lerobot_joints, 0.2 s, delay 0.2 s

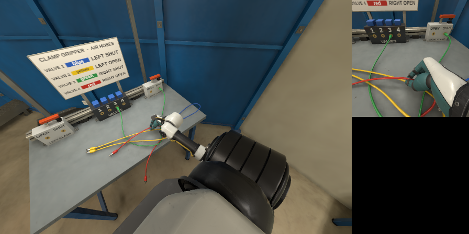R joints -7 24 108 23 -49 51, 469 -300 48, 31 50 -81, 85 -52 0, 0, tips 15 40 125, 17 51 126, 7 44 64, -10 41 58, -21 40 52. Torso joints 438. Base. Head -48 49. Camera 43 -62 688, 44 -49 -76, -74 -67 0
{"j1.pos": -7.0, "j2.pos": 23.8, "j3.pos": 107.6, "j4.pos": 23.1, "j5.pos": -49.1, "j6.pos": 51.0, "grip.pos": 0, "thumb_x.pos": 15.4, "thumb_y.pos": 40.2, "thumb_z.pos": 124.7, "index_x.pos": 16.9, "index_y.pos": 51.0, "index_z.pos": 125.5, "middle_x.pos": 6.6, "middle_y.pos": 43.6, "middle_z.pos": 64.4, "ring_x.pos": -9.6, "ring_y.pos": 41.3, "ring_z.pos": 57.8, "little_x.pos": -21.3, "little_y.pos": 40.4, "little_z.pos": 52.3, "t1.pos": 437.9, "forward.pos": 0.0, "left.pos": 0.0, "turn_left.pos": 0.0, "pan.pos": -48.1, "tilt.pos": 49.0}

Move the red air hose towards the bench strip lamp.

{"j1.pos": -9.3, "j2.pos": 26.8, "j3.pos": 111.9, "j4.pos": 11.5, "j5.pos": -52.3, "j6.pos": 70.0, "grip.pos": 0, "thumb_x.pos": 18.5, "thumb_y.pos": 69.8, "thumb_z.pos": 110.3, "index_x.pos": 22.4, "index_y.pos": 21.3, "index_z.pos": 109.8, "middle_x.pos": 6.5, "middle_y.pos": 44.1, "middle_z.pos": 63.3, "ring_x.pos": -10.6, "ring_y.pos": 42.1, "ring_z.pos": 56.0, "little_x.pos": -21.2, "little_y.pos": 41.4, "little_z.pos": 51.3, "t1.pos": 437.9, "forward.pos": 0.1, "left.pos": 0.1, "turn_left.pos": 0.0, "pan.pos": -48.1, "tilt.pos": 49.0}
